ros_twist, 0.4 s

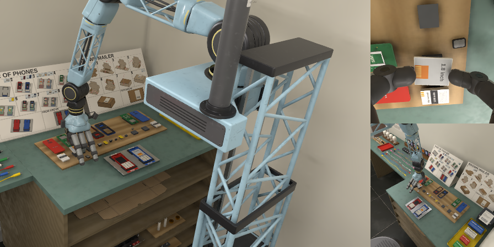R 697 121 41, -2 1 -100, -99 12 2, 42, tips 0 -34 158, 30 120 160, 0 32 160, -30 118 162. Camera -554 894 1022, 57 -67 -49, -70 -70 13

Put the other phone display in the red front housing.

twist: {linear: {x: -0.088, y: -0.078, z: 0.040}, angular: {x: -0.01, y: 0.00, z: -1.83}}
gripper: {position: 0.027}
thumb: {thumb_x: 0.000, thumb_y: 0.000, thumb_z: 0.000}
index: {index_x: 0.000, index_y: -0.003, index_z: 0.002}
middle: {middle_x: 0.000, middle_y: 0.000, middle_z: 0.000}
ring: {ring_x: 0.000, ring_y: 0.000, ring_z: 0.000}
